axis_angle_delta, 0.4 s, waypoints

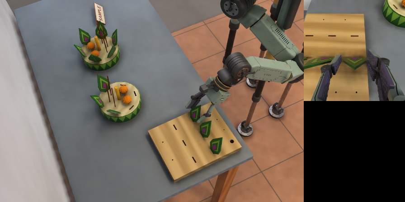R 576 301 812, 61 0 -79, 1 -100 0, 61. Base. Camera 933 844 1913, -17 -51 -84, -90 42 -7

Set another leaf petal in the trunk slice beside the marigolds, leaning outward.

position: 0.9 0.0 -1.3; rotation: 0.44 -0.68 0.59 0.1
base: 0.0 0.0 0.0
